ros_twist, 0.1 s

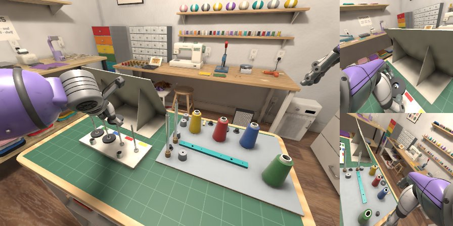R 402 -420 317, 0 0 -100, 100 0 0, 96, tips 15 -12 123, 21 106 124, 4 106 125, -13 107 122. L 643 97 142, 22 -32 -92, -84 -54 -1, 33, tips 16 -14 110, 15 -80 111, 7 -45 62, -10 -44 56. Base. Camera 205 -17 432, 83 -16 -54, -19 -98 0

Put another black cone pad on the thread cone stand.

right_twist: {linear: {x: 0.000, y: 0.000, z: 0.000}, angular: {x: 0.00, y: 0.00, z: 0.00}}
right_gripper: {position: 0.096}
right_thumb: {thumb_x: 0.000, thumb_y: 0.000, thumb_z: 0.000}
right_index: {index_x: 0.000, index_y: 0.000, index_z: 0.000}
right_middle: {middle_x: 0.000, middle_y: 0.000, middle_z: 0.000}
right_ring: {ring_x: 0.000, ring_y: 0.000, ring_z: 0.000}
left_twist: {linear: {x: -0.002, y: 0.002, z: -0.146}, angular: {x: 0.00, y: 0.00, z: 0.00}}
left_gripper: {position: 0.018}
left_thumb: {thumb_x: 0.000, thumb_y: 0.000, thumb_z: 0.000}
left_index: {index_x: 0.000, index_y: 0.000, index_z: 0.000}
left_middle: {middle_x: 0.000, middle_y: 0.000, middle_z: 0.000}
left_ring: {ring_x: 0.000, ring_y: 0.000, ring_z: 0.000}
cmd_vel: {linear: {x: 0.000, y: 0.000}, angular: {z: 0.00}}
